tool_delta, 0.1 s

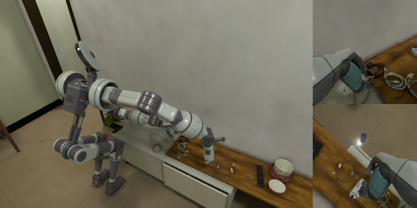R 304 1123 979, 33 70 64, -26 71 -65, 11, tips 24 36 134, 26 81 135, 9 54 93. L 52 1256 1357, 32 93 -20, -74 12 -66, 36, tips 22 -30 153, 30 -86 154, 6 -86 154. Camera 1769, -5 56 83, 100 9 0

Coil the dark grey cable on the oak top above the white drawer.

R500500500500500500499t500500500i500500500 L501499516500500500499t500500500i500501500m500500500
